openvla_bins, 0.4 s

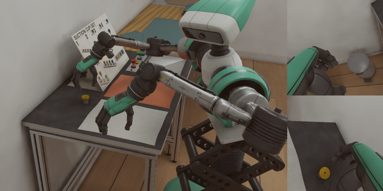R -254 -45 1420, -3 86 50, -91 18 -37, 47, tips 15 16 124, 24 77 125, 6 78 125, -10 40 66, -22 39 60. L -84 97 989, -4 86 50, 100 0 9, 52, tips 15 -14 124, 21 -80 126, 4 -81 125, -12 -81 122, -27 -83 109. Base. Camera 772, 4 -87 -50

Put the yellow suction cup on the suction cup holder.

125 137 130 128 126 127 126 128 128 128 128 128 128 128 128 128 128 128 128 128 128 128 128 128 128 128 128 128 139 128 128 128 128 128 128 128 128 128 128 128 128 128 128 128 128 128 128
